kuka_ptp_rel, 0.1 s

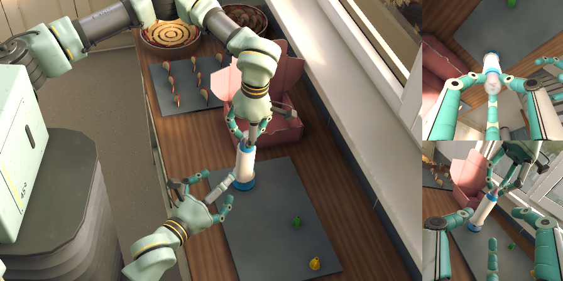R joints 20 16 -41 118 -157 39 -105, 485 90 909, 57 82 -6, 82 -57 0, 76, tips 0 -46 147, 40 23 147, -39 23 147. L joints 105 34 -105 86 -108 103 -67, 548 202 950, -3 -1 -100, 9 -100 0, 25, tips 0 21 146, 18 -10 145, -18 -10 146. Torso joints 312. Base. Camera 474 -612 1839, -1 67 -74, 100 2 1

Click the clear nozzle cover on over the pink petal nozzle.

R: GRIP(76.1)
L: PTP_REL {A1 -0.22, A2 0.00, A3 -0.01, A4 0.00, A5 -0.08, A6 -0.20, A7 0.10}
L: GRIP(10.5)
